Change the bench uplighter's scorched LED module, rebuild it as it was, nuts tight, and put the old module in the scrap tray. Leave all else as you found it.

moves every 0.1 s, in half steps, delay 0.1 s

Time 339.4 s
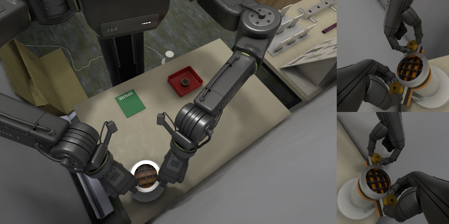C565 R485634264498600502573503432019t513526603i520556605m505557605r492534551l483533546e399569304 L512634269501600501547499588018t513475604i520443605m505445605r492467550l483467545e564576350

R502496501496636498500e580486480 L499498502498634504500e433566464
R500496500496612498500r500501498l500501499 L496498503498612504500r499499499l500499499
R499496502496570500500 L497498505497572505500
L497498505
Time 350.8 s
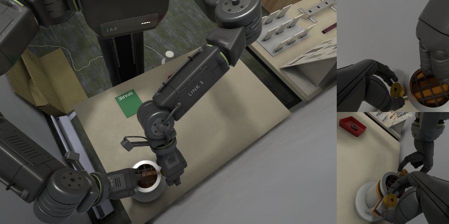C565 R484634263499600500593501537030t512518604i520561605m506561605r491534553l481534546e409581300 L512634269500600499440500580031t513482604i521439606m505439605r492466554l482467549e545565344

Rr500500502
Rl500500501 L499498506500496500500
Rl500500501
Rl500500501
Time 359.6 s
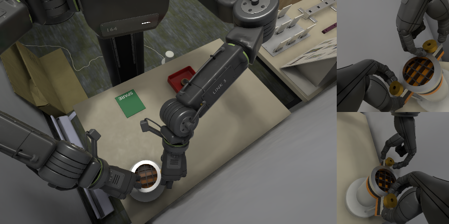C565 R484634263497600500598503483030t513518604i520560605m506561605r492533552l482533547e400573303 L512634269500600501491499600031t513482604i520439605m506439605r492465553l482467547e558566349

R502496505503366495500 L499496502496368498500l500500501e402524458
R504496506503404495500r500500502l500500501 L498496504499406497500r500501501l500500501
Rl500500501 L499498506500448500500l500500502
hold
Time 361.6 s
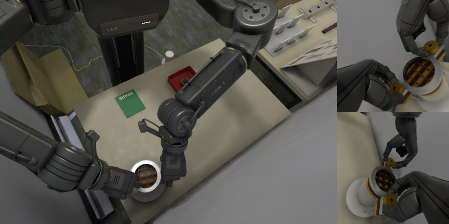C565 R484634263497600500595503468019t512524604i520556605m506555605r492534552l483532547e400574303 L512634269501600501506499600019t515476604i520444605m505445605r492467552l483467547e559571348

R502496505497626496500r500500498l500500498 L502496501496626503500
R503496504496630498500r500500498 L503498499496630503500r500500498l500500498
R504496502496636498500e568488482 L503496499498634504500
R504496502496626498500t503513496m499491496r500501498l500501499e584482482 L502498501498624504500e420550462
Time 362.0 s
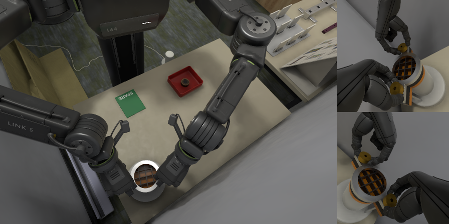C565 R484634263499600502550502413019t512524604i520556605m506556605r492534550l483532545e402568303 L512634269502600501570498571019t515477604i520444605m505446605r492467549l482467545e564581350

R504496502496588500500 L501496503497588505500t496485495r499499499l500499499
L500496504497548505500
hold
Rr499501499l500501499
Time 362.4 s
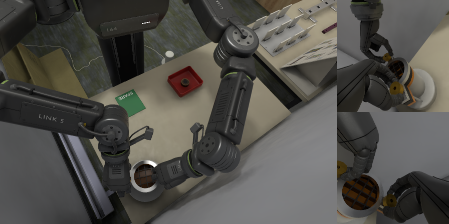C565 R485634263500600501505501400019t512524604i520556605m505555605r492535548l482533544e412566301 L512634269500600500595500531019t514477604i520444605m505446605r491466548l482466544e554587345

Lr500499499l500499499
hold
Rt502513496m500493498r500501499 Lt497486496i499506499m500508497
Rt501506499i499497499m500497499 Lt499494499i500503500m500504499
Rt500499500i500501500m500501500r500499500 Lt500501500i500499500m500500499r500501501l500501501
R501496503500496500500r500499501 L501498503500496500500t500501500m500499500
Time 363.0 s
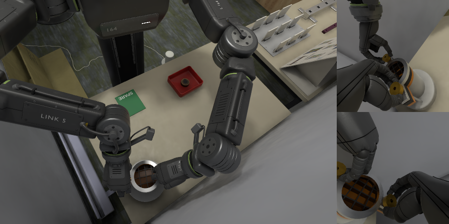C565 R485634263500600500504500400020t512523604i520556605m505555605r492536547l482534543e413566301 L512634269500600500595500530020t514477604i520444605m505445606r492465547l482465543e554587345

R501496503500490500500t500499500i500502500m500502500 L501498503500490500500t500502500i500498500m500499500
R501498503500458500500t500499500i500502500m500502500 L503498504500458500500t500502500i500498500m500498500
R498500504500418500500t501497500i500503500m500503500e446504512 L503498504500416500500t500503500i500497500m500497500e564466528
R498500504500386500500 L502498505500386500500
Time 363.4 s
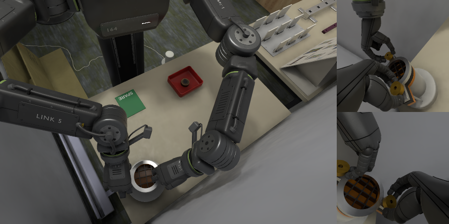C565 R485634263500600501517501402025t512521604i520558605m505558605r492535548l482534543e411566301 L513634268500600500590499543025t514480604i520441605m505443606r492466548l482466544e556587346

R497498505500374500500i500502500m500502500r500500501l500500501 L498498508499374502500
R496498505499372497500t500499500r500500503l501498502 L496498509498374504500t499501500m500498500r500500502l500500501
R497498501499374497500t500499500i500501500m500501500r500499503l500499504 L497498507498376504500r500499504l501502503e472408498
R499496497500374496500 L497498505498374504500t499501500r500500504l501501504e446426483
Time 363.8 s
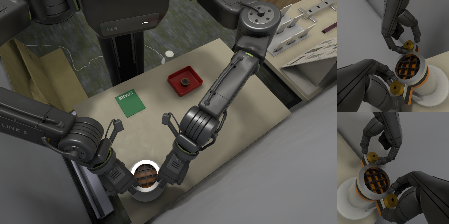C565 R484634264497600501577503436030t512519604i520560605m505561605r492535550l482533545e401567304 L513634269501600501542499591029t514482604i520439605m505440606r492466549l481466544e563574350

R502496496500370496500r500500502 L501498503497368501500
R502496501501364494500r500500502l500500501 L502496501496362500500r500500502l500500502e423492466
R503496504501358494500r500500503l501499502 L502496501496358498500r500500502
R502496505501368494500r500499502 L499496502496370498500l500500501
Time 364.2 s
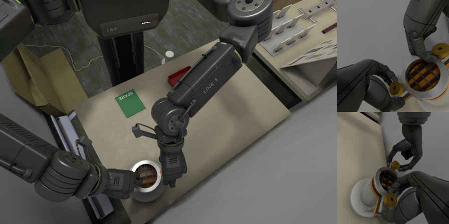C565 R484634263497600500600503504031t512518604i520561605m505561605r492534552l482533547e402576302 L512634269500600501469499595031t513482604i520439605m505439606r492466553l482467548e554565347

R504496506501408494500r500500502 L498498504498410499500r500500502l500500502
Rl500500501
Rr500500501
hold
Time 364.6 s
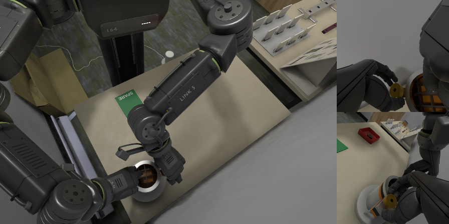C565 R484634263500600500586500551031t512518604i520561605m505561605r492534555l482532549e412583300 L512634269500600499429501570031t513482604i520439605m505439606r492466555l482467550e543568342

hold
Rm500499500 Lt500499500i500501500m500502500e504518497
Rt500504500i500496500m500495500 Lt500496500i500505500m500506500
Le507520499
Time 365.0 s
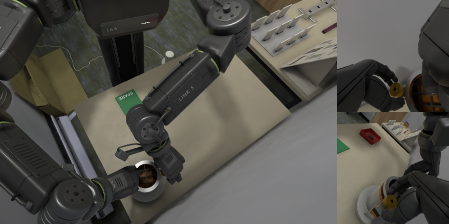C565 R484634263500600500586500552030t512518604i520561605m505560605r492534555l482532550e413583300 L512634269500600500428500569029t513482604i520440605m505440606r492466555l482467550e542568342

R501498503500504500500i500495500m500495500 L502498505500504500500t500496500i500505500
R501498503500512500500t500503500i500496500m501500500 L500498504500510500500t499500500i500501500
R501498503500524500500t500499500i499500500m500499500 L501498503500524500500t500495499i499502499m500503498l501500499
R499498502499560502500t501505499i499498499m500496498 L501498503500560500500t501489497i499505498m500506497r500500497l501500498
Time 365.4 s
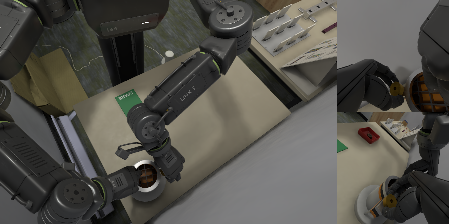C565 R485634263500600500587500549023t513522604i520556605m505557606r492534555l482532550e412583300 L512634269500600500430500572022t513479604i520444605m505445606r492466555l482467550e544570342

R499498502499596502500t501512497i499495498m500493497r500500498l501501498e434470518 L503498504500596500500t501483495i499508498m500508497
R501498503497622501500 L503498504500622500500l501500498
R501498503498632499500t501511497i499493499m500492498r500500497 L501498503499632502500i499509498m500507498r500500498l501500498
R500498504498632495500t501513496i499492498m499491497l500500498 L501498503499632502500m500508497r500500498
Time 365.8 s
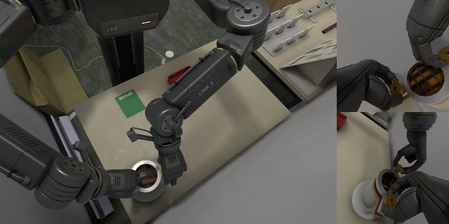C565 R484634263497600500600503498020t513524604i520556605m506557605r492534553l483533548e403579302 L512634269501600501476499597019t514476604i520444605m505446605r492466553l483467548e554570346

R502498505498626495500r500500498l500500498 L502498501498628504500i499510497r500500498l500500498
R502498505498624495500t500514496r500500498l500500498e513464502 L502496501496626503500i499511497r500500498l500500498
R501496503499626497500r500500498l500500498 L500496500496628503500
R502496501497632496500t500513496r500500498 L500496500496630503500r500500498l500499498
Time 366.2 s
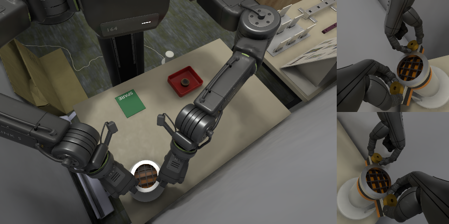C565 R485634263498600501573502432019t513525604i520555605m505556605r492534551l482533546e399569304 L512634269501600501547498588018t513476604i520444605m506446605r492466550l483467545e564576350

R502496501496636498500e580486480 L502498501498634504500e433564464
R502496501496612498500r500501498l500501498 L498496504499612506500
R500496500496570498500 L497496505499572506500t499486496m499508497r500499499l500499499
hold
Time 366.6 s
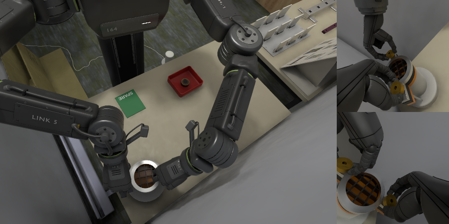C565 R485634263500600501513501401019t513524604i520555605m505556605r492534549l482534544e409567302 L512634268501600500592499538018t514476604i521444605m506447605r492466549l482466544e557586346

hold
Rt501515495i499495498r499501499l500501500
Lr499499499
Rt500511497i499496499m500495498r500501500 Lt500490497i499507498m500505498
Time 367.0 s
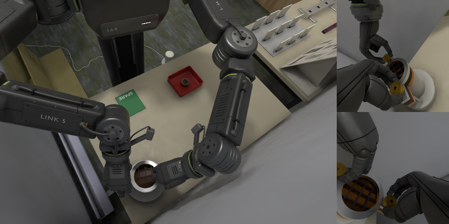C565 R485634263500600500504500400019t513523604i520555604m505555605r492535548l482535543e412567301 L512634269499600500595500530018t513476604i521444605m505447605r492465548l482466543e554588345

R501496503500500500500t500503500i500499500m500499500r501500500l500499500 Lt500497499i500502499m500502499r501500500
R501496503500498500500t500499500i500501500m500501500r501499501 L500498504500498500500t500501500i500499500m500499500r501501501
R501496503500494500500t500499500i500501500m500501500 L500498504500494500500t500501500i500499500m500499500
R499498502500480500500t500499500i500502500m500502500 L502498505500480500500t500502500i500498500m500498500
R498498504500442500500t500498500i500503500m500503500e463500509 L503498504498442499500t500502500i500498500m500498500e549478523
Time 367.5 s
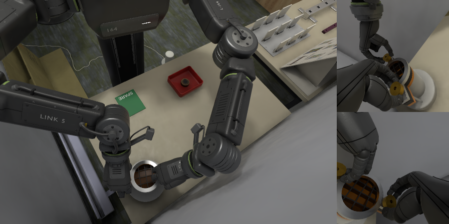C565 R485634263500600500506500400023t513521604i520556605m505557605r492534548l482534543e412567301 L512634269500600500595500532022t513478604i521442605m505445605r492466548l482465543e554587345

R500500504502404501500t500497500 L503498504499404497500t500504500i500496500m500496500
R497498505500380500500 L499498506500380500500t500503500i500497500m500495500r500500501l500500501
R498498504500372500500i500501500m500501500r500500501l500500501 L497498507498374504500
R497496501499372497500i500502500m500501500l501499503 L497498507497374505500m500498500r499500502l500502502
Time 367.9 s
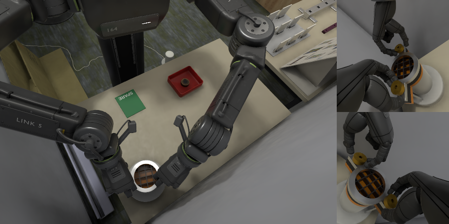C565 R485634264498600502555502416029t513518604i520559605m505560605r492534548l482534543e404567303 L513634269502600501566498575029t512481604i521439605m505440605r492466549l482466544e562581349

R499496497500374496500m500501500r499500502 L497498505498376504500i499500500r500502503l501502503e464418492
R500494496498372495500l500499503 L500498504498372504500r499501505l500501504
R501494498499366493500r500499502l500500501 L501496503497366501500
R502496501501362494500r500499503l500500501 L502496501496360498500t500501501l500500502e407484463
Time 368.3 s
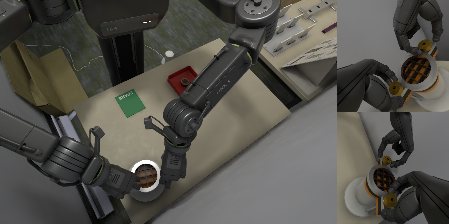C565 R484634263497600501596503474030t513518604i520560605m505561605r492534550l482533546e399572304 L512634269500600501501499600030t512482604i520439605m505439605r492467553l482467547e559567349

R503496504501358494500i500500501l500500501 L500494500496358498500
R505496504501384494500e588534478 L499496502496384498500r500500501l500500501e414524466
R504496506501428494500r500500502l500500501 L497498505498428499500l500500501
Rl501500501 Ll500500501
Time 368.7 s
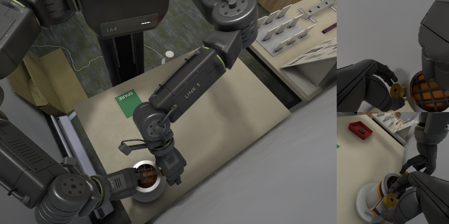C565 R484634263499600500590500544031t513518604i520561606m505561605r492533553l482533547e409582300 L512634269500600499434501575031t512483605i520439605m505439605r491467555l482467549e545566343

Rl501500501 L501498507
Rr500501501l500500501
R501498503499498502500l500500502
hold
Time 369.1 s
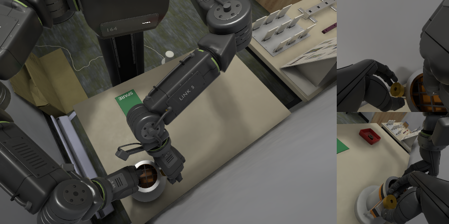C565 R484634263501600500586499552031t513518604i520561606m505561605r492533555l482533549e412582300 L512634269500600499428501569031t512483605i520439605m505439605r491467555l482467550e542568342

hold
hold
Rt500503500i500495500m500497500 Lt500495500i500503500m500503500e501510498
R500498504500502500500t500504500i500494500m500495500 Lt500494500i500505500m500505500
Rt500504500i500494500m500495500 Lt500494500i500505500m500505500e507520499
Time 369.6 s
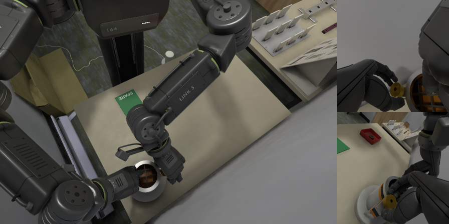C565 R484634263500600500585500552029t513519604i520560606m505561605r492534555l482533550e413582299 L512634269500600500428500569030t512482605i520439605m505440605r491467555l482467550e542568342

R501498503500504500500t500504500i500498499m500495500 L501498503500502500500t500498499m500502500
R499500502500510500500t500501500i499496499m500498499 L501498503500510500500t501494498m500501499
R499500502500524500500t500508498i499493498m500496498r500500499l500500499 L501500503500524500500t501489497i499503499m500503499r500499498l501499498
R499500502499560502500t501514496i498490498m500493497r500500497l501500498 L501500503500560500500t501486496i499505498m500504498r500500497
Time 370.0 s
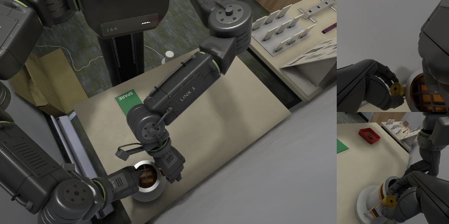C565 R485634263500600500587500550023t513522604i520556606m505557606r492534555l482533550e412582300 L512634269500600500429500570023t513479605i520443606m505444605r491467555l482467550e544570342

R501498503499596502500t501515495i498490497m500492497e434470518 L504498502500596500500t501486496m500505498
R501498503497622501500t503515496i498489497l501500498 L504498502500622500500t500485496i499506499r500500498l500500498
R501498503498634499500t503514496r500500498l500500498 L504498502499634502500t500483495i499506498m500505498r500500498
R501498503500632496500r500500498l500500498 L504498502497632501500i499507498m500506498r500500498l500500498e570524531
